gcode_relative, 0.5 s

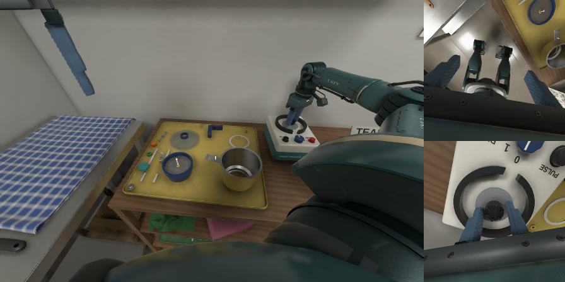R 362 -667 912, 1 0 -100, 2 100 0, 39. L 351 33 1225, 0 0 -100, 0 -100 0, 110. Base. Head -35 42. Camera 98 -48 1303, 61 -43 -67, -57 -82 0

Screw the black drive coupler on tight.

T1 G91 G1 X0.5 Y-0.2 Z0.2 A0.0 B0.1 C41.8 S22.6
